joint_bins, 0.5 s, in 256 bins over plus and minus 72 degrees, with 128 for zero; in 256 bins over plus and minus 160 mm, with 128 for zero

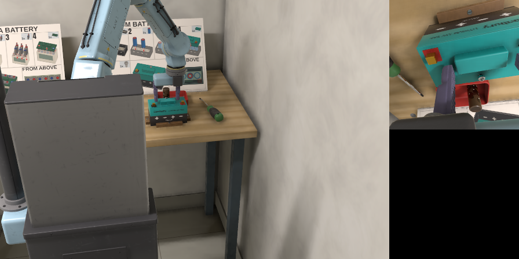R joints 19 43 -24 109 21 39 105, 453 -291 97, 0 1 -100, -2 100 1, 66. Torso joints 558. Camera -1031 -73 835, 85 -16 -50, -18 -98 1

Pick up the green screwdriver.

163 121 153 131 164 114 81 234 129
